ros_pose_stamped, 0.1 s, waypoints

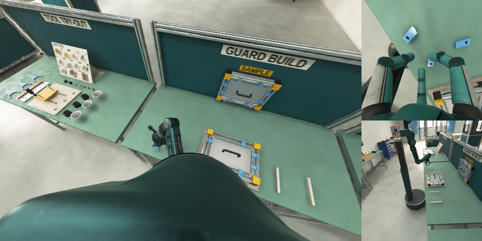R 350 191 90, 3 1 -100, 53 -85 1, 37, tips 0 -27 153, 23 13 152, -23 13 153. Base. Camera 97 15 842, 52 12 -85, 22 -97 0
pose: {position: {x: 0.3504, y: 0.1911, z: 0.0903}, orientation: {x: -0.961, y: -0.277, z: -0.015, w: 0.001}}
gripper: {position: 0.0371}
thumb: {thumb_x: 0.0000, thumb_y: -0.0271, thumb_z: 0.1528}
index: {index_x: 0.0233, index_y: 0.0134, index_z: 0.1523}
middle: {middle_x: -0.0231, middle_y: 0.0134, middle_z: 0.1527}
base: {forward: 0.0000, left: 0.0000, turn_left: 0.000}

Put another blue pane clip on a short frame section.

pose: {position: {x: 0.3523, y: 0.2382, z: 0.0633}, orientation: {x: -0.927, y: -0.374, z: -0.003, w: 0.002}}
gripper: {position: 0.0376}
thumb: {thumb_x: 0.0000, thumb_y: -0.0273, thumb_z: 0.1528}
index: {index_x: 0.0237, index_y: 0.0136, index_z: 0.1527}
middle: {middle_x: -0.0235, middle_y: 0.0135, middle_z: 0.1528}
